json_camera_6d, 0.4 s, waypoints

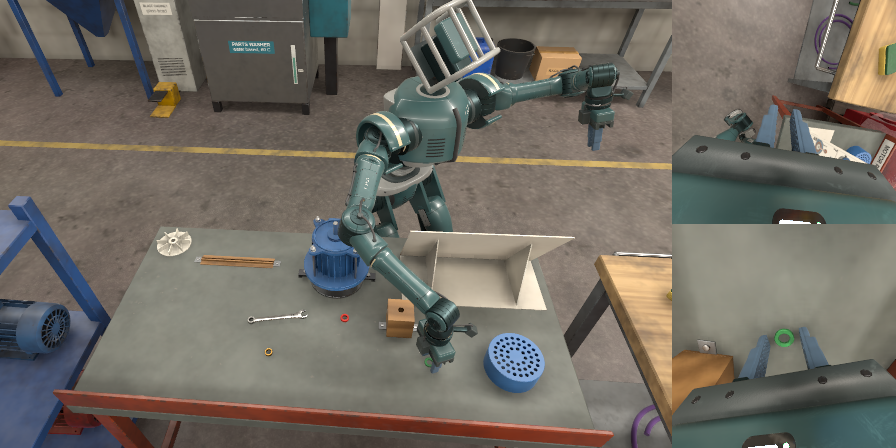R 250 361 1155, 1 72 69, 31 66 -69, 42. L 776 -240 1314, 22 81 54, -7 56 -82, 19. Base. Camera 1839, -1 -72 -69
{"right": {"position": [0.250, 0.361, 1.155], "rotation": [0.950, -0.225, 0.215, 0.311, 0.657, -0.687], "gripper": 0.042}, "left": {"position": [0.776, -0.240, 1.314], "rotation": [0.973, -0.144, -0.181, -0.069, 0.564, -0.823], "gripper": 0.019}, "base": [0.000, 0.000, 0.000]}

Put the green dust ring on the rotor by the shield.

{"right": {"position": [0.250, 0.361, 1.155], "rotation": [0.950, -0.225, 0.215, 0.311, 0.657, -0.687], "gripper": 0.014}, "left": {"position": [0.776, -0.240, 1.314], "rotation": [0.973, -0.144, -0.180, -0.069, 0.564, -0.823], "gripper": 0.019}, "base": [0.000, 0.000, 0.000]}
